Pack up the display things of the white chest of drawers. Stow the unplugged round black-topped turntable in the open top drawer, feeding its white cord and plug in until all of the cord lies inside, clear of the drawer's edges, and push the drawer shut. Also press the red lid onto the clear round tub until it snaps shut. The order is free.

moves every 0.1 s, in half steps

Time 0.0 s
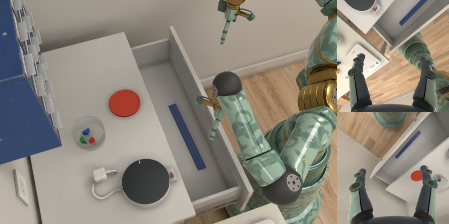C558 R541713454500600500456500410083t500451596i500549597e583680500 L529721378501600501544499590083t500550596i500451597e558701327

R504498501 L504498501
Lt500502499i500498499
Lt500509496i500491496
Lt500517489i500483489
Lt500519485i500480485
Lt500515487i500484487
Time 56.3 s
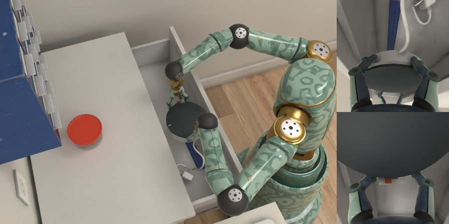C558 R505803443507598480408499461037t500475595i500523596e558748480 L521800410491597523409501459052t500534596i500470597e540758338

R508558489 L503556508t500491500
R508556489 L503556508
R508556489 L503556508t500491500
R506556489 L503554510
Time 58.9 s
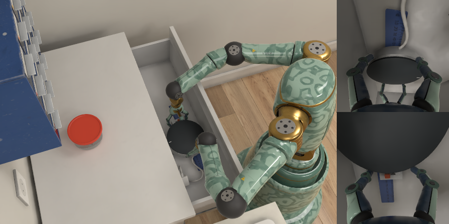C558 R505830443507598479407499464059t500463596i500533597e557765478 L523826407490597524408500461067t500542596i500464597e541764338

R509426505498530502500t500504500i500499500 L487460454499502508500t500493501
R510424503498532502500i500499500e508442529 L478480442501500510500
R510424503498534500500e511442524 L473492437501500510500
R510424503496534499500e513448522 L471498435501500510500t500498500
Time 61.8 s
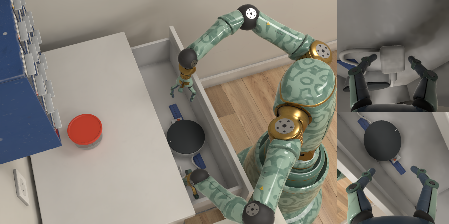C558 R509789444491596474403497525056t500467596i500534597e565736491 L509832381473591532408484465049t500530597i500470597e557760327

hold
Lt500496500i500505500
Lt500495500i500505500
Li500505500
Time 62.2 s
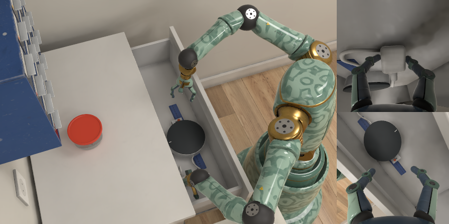C558 R509789444491596474403497525056t500467596i500534597e565736491 L509832381473591532408484465037t500524597i500476597e557760327

Lt500495500i500505500
Lt500497499
Lt500490498i500514497
Lt500484495i500523492
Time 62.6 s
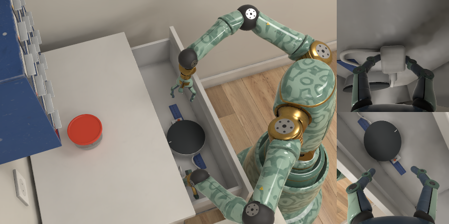C558 R509789444491596474403497525056t500467596i500534597e565736491 L509832381473591532408484465032t500521596i500478597e557760327

Lt500483494i500526489
Lt500482494i500527489
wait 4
L500498500
hold
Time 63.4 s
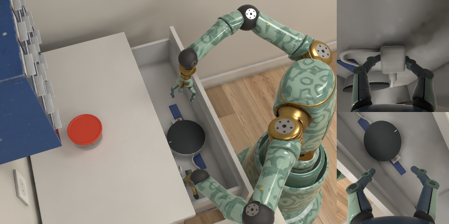C558 R509789444491596474403497525056t500467596i500534597e565736491 L509832381473591532408484465031t500521596i500479597e557760328

hold
hold
L504494503494498497500
L505488505487498494500
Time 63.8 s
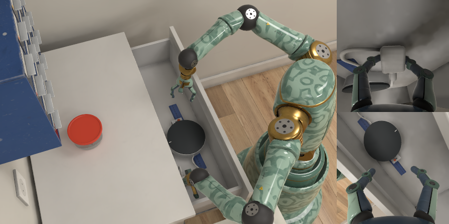C558 R509789444491596474403497525056t500467596i500534597e565736491 L509832381474592529408485465030t500521596i500479597e556760328

L505480507479496491500
L505476509473494488500
L506476511469494487500
L508476511469494487500
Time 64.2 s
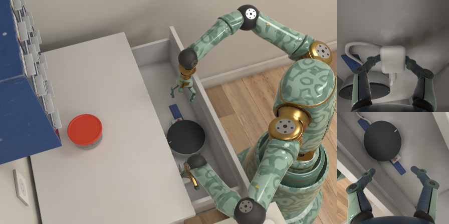C558 R509789444491596474403497525056t500467596i500534597e565736491 L510828383482598509408486464030t500521596i500479597e552761330

L508482511470494485500
L508488511470492485500
L508492513469492487500
L512494516469494487500e452506541
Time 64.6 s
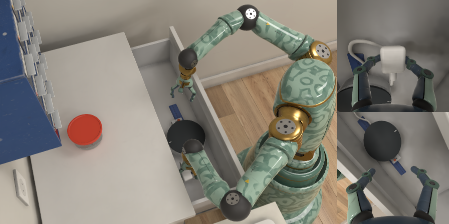C558 R509789444491596474403497525056t500467596i500534597e565736491 L512826385493599485408487462030t500521596i500479597e543763336

L512498516470494485500e451502545
L510502516470494485500
L512504516471494488500
L512508514473494488500
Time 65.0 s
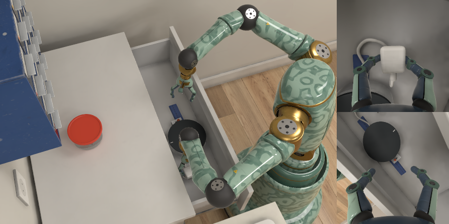C558 R509789444491596474403497525056t500467596i500534597e565736491 L514826388504593464409489461030t500521596i500479597e533765346

L508512511481496491500
L505516507489498494500
L504514503
L502510500
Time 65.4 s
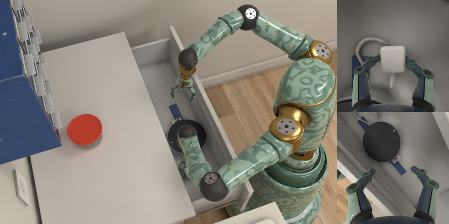C558 R509789444491596474403497525056t500467596i500534597e565736491 L515830389508590458409489460030t500521596i500479597e530767352

hold
L502500500
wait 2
Lt500487496i500520493
Lt500495499i500507499
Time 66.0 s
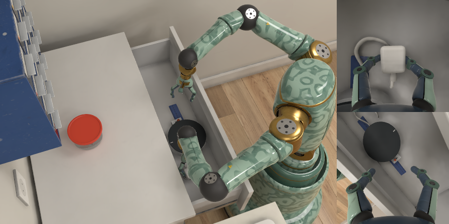C558 R509789444491596474403497525056t500467596i500534597e565736491 L515830389508590458409489460031t500521596i500479597e530767352

Lt500501500i500499500
Lt500503500i500497500
Lt500505500i500495500
Lt500511500i500490500
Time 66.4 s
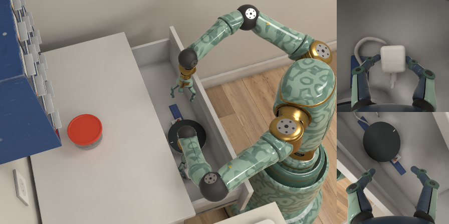C558 R509789444491596474403497525056t500467596i500534597e565736491 L515830389508590458409489460037t500524596i500476597e530767352

Lt500508500i500492500
hold
hold
hold
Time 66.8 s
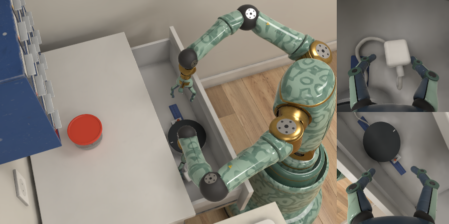C558 R509789444491596474403497525056t500467596i500534597e565736491 L515830389508590458409489460053t500532596i500468597e530767352

hold
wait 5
R508498511500508500500t500510500i500489500 L500490500t500504500i500496500
R517498521500516502500t500504500i500491500 L498480500
R528498532498524502500t500516498i500473494 L500464498504498501500
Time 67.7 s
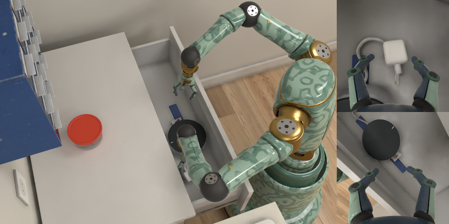C558 R511789447488596475406497533042t500473596i500525597e566735493 L514828389508590458409489460059t500536596i500465597e530766351

R534498541498530502500t500504500i500496500 L502450498508496501500
R536498546498534502500t500510498i500484496 L506432501512494502500
R536496546498536502500t500498501i500508502 L512418502516492502500
R536498546498536502500e540476532 L516406502518490503500
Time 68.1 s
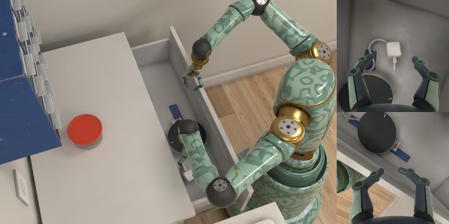C558 R518788457481595477417497556025t500480596i500516595e574730502 L516812389508594468411492455060t500536596i500464597e534762346

R538498546498534502500t500496501e540476528 L520398505520488503500
R538498546496534499500e540480528 L521394505522488503500
R536498546496534499500t500499500 L523398505520490503500
R536500546498534502500 L520416505516492502500
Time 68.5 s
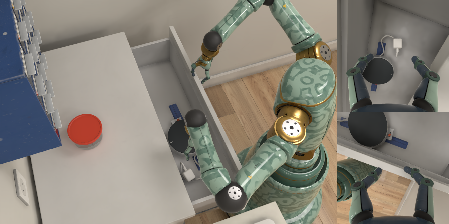C558 R525788467475595481434498575034t500477596i500522597e584725508 L520791391508598483415498447060t500536596i500464597e539756340

R534502543498534502500e538496528 L514440504512492502500
R532512541498534502500e532508529 L508468501
R529528537498534502500e522520528
R521552523498532502500e504536525
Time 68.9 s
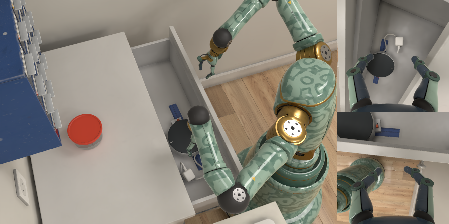C558 R531793475469594486455499589035t500477596i500523597e591726514 L521785391508599487417500444060t500536596i500464597e540755339

R510568512498526500500e485552520 L502498502
R505564505498520500500e480556515
R504546501500514502500e486544512
R502524498500506502500e489528504
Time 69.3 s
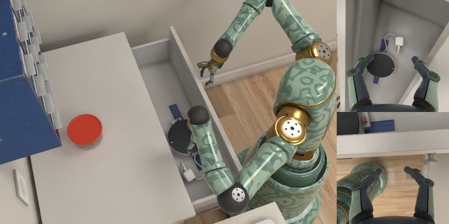C558 R532805476467594489468499595035t500477596i500523597e589736518 L521785391508599487417500445060t500536596i500464597e540755339

hold
R502500500
hold
R502498500
R496498497
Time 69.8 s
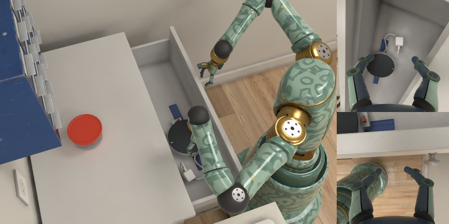C558 R532806476467594489468500595035t500477596i500523597e589737518 L521785391508599487417500445060t500536596i500464597e540755339

R488498496500500502500
R479500493497500506500
R471498490497500508500
R466498487497500508500
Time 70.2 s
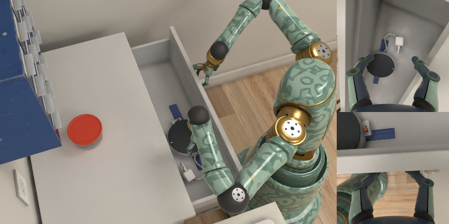C558 R527806474464593488468500595035t500477596i500523596e586738517 L521785391508599487417500445060t500536596i500464597e540755339

R460500486497500510500
R446500482496500514500
R440498479493500517500
R441498477493500519500e467516477
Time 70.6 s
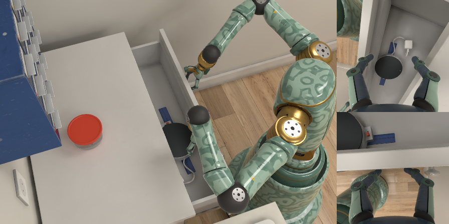C558 R515806470455588484468500595035t500477596i500523596e580741514 L521785391508599487417500445060t500536596i500464597e540755339

R440498479495500520500e469516477
R440498479495500518500i500500501e465518475
R442500479493500517500
R442500479493500517500
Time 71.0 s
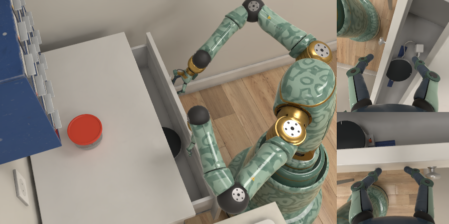C558 R502806466444580481468500595035t500477596i500523597e574745508 L521785391508599487417500445060t500536596i500464597e540755339

R442498479493500517500
R446498480495500518500
R452498483496500516500
R458498486496500512500
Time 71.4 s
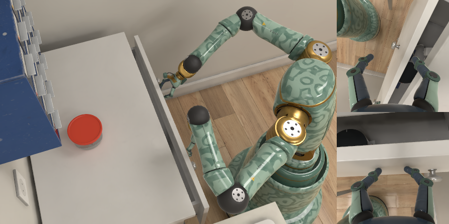C558 R490806462435573478468500595035t500477596i500523597e568750503 L521785391508599487417500445060t500536596i500464597e540755339

R464498487497500510500
R466500487497500510500i500501500
R467500489497500510500e484514473
R475498490499500508500
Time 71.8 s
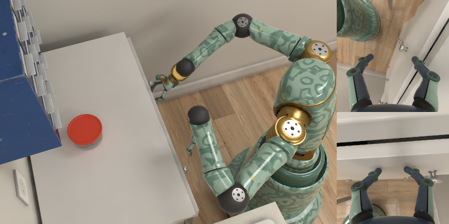C558 R482806459430568476468500595035t500477596i500522597e565754498 L521785391508599487417500445060t500536596i500464597e540755339

R483498491499500506500
hold
R500498498500498502500
hold
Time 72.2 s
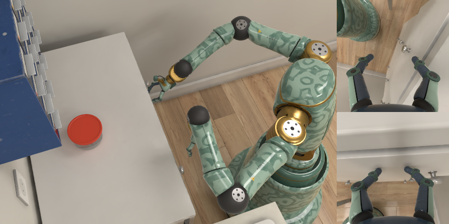C558 R480806458429566476468500595035t500477596i500523597e563755496 L521785391508599487417500444060t500536596i500464597e540755339

hold
R502498500
R498498498
R494498497
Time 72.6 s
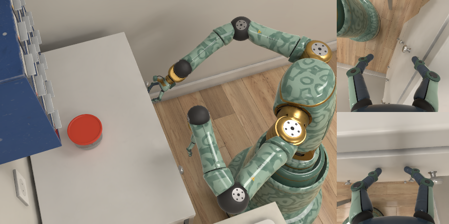C558 R480806458429566476468500595035t500477596i500523597e563755496 L521785391508599487417500445060t500536596i500464597e540755339

R493498495
R493500495
R492500497
R494498497
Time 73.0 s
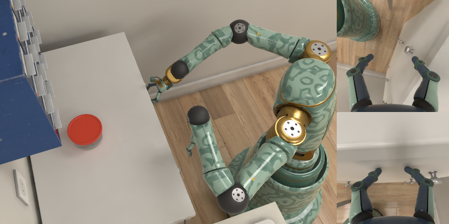C558 R477806457429566476468500595036t500477596i500523597e562756493 L521785391508599487417500444060t500536596i500464597e540755339

R494498497
R494498497
R495498495
R491498495
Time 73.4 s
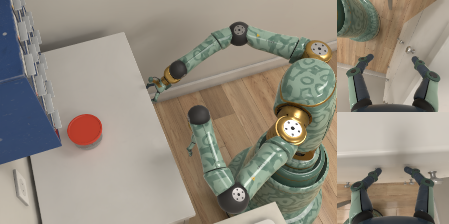C558 R476806457429567476468500595035t500477596i500523596e561757492 L521785391508599487417499445060t500536596i500464597e540755339

R504498501
R506498499500500502500i500500501
L502498500
hold
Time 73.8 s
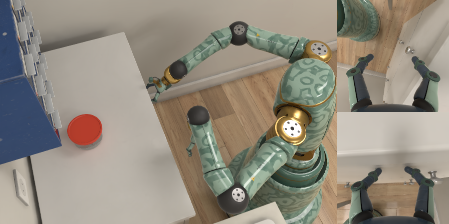C558 R476806457429566476468500595036t500477596i500524597e561757492 L521785391508599487417500444060t500536596i500464597e540755339

R502498498
hold
R508496499t500489500i500510500 L502498500
R524490503t500486500i500513500
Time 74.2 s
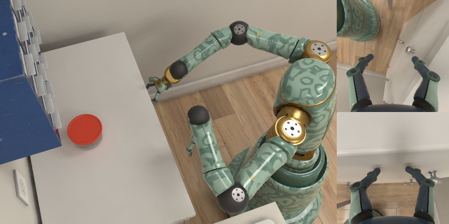C558 R476806457429566476468500595039t500475596i500525597e561757492 L521785391508599487417500445060t500536596i500464597e540755339

R541486512t500490500
R560480521t500497500i500505500
R566478522i500501500
R556482518t500501500i500499500
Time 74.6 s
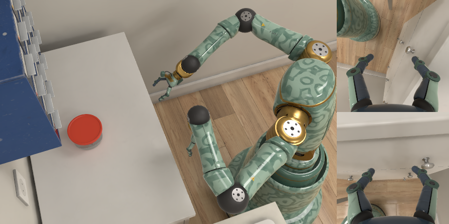C558 R486802461429566476468500595059t500465597i500535597e568751503 L521785391508599487417500445060t500536596i500464597e540755339

R539488512
R520494505
hold
hold
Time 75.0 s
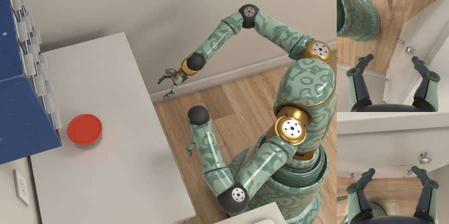C558 R491801462429566476468500595058t500466596i500534597e571751507 L521785391508599487417500445060t500536596i500464597e540755339

hold
hold
hold
hold
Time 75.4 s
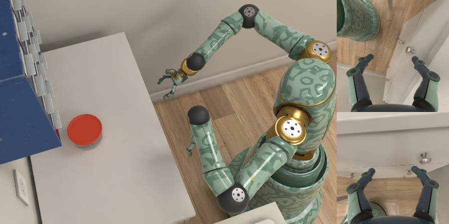C558 R491801462429566476468500595058t500466596i500534597e571751507 L521785391508599487417500445060t500536596i500464597e540755339

hold
hold
hold
hold
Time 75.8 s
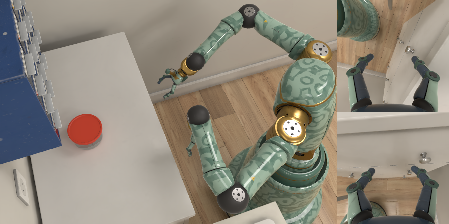C558 R491801462429566476468500595058t500466596i500534597e571751507 L521785391508599487417500445060t500536596i500464597e540755339

done
